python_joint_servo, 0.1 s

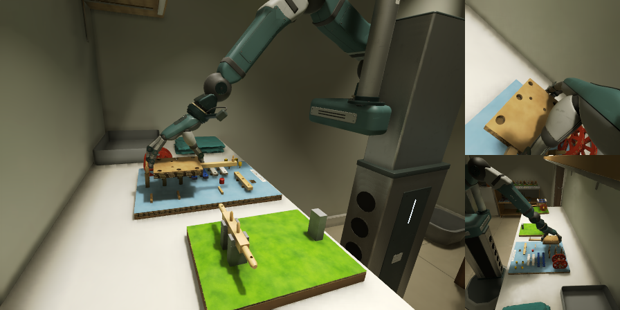R joints -85 53 88 1 1, 98 660 103, -1 1 -100, 10 100 1, 96, tips 15 -22 117, 22 113 120, 4 112 121. Torso joints 708. Base. Camera -513 760 326, 87 -38 -30, -39 -92 5
arm.servo_j([-1.490, 0.930, 1.541, 0.014, 0.018])
arm.gripper.move(0.096)
arm.move_thumb(0.015, -0.022, 0.117)
arm.move_index(0.022, 0.113, 0.120)
arm.move_middle(0.004, 0.112, 0.121)
torso.move(0.708)
base.move(0.000, 0.000, 0.000)

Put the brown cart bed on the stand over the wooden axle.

arm.servo_j([-1.459, 0.819, 1.697, -0.028, 0.013])
arm.move_thumb(0.014, -0.020, 0.118)
arm.move_index(0.021, 0.106, 0.122)
arm.move_middle(0.004, 0.108, 0.122)
base.move(0.000, 0.000, 0.001)
